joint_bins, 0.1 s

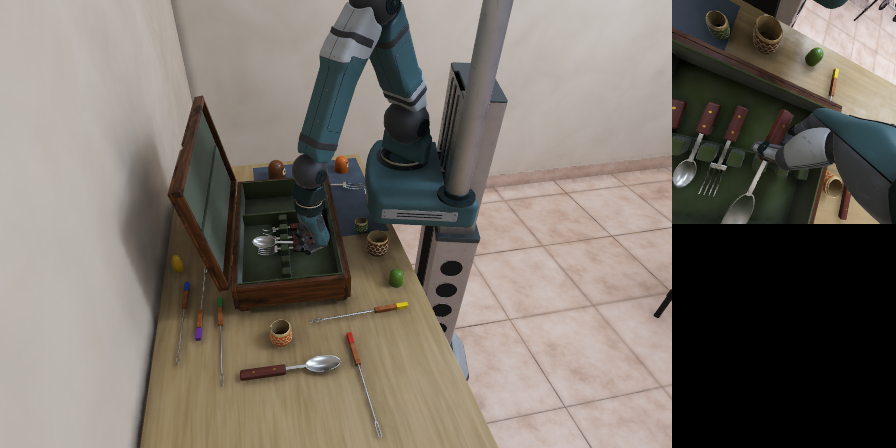R joints -50 20 135 21 -119, 318 247 109, 63 -8 -78, -75 20 -63, 0, tips 51 39 120, 21 50 121, 5 40 64. Torso joints 699. Base. Camera 163 1047 842, 6 -78 -63, -100 -7 0

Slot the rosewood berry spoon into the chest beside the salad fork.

129 128 132 123 120 0 128 128 128 128 128 128 128 128 128 128 128 128 128
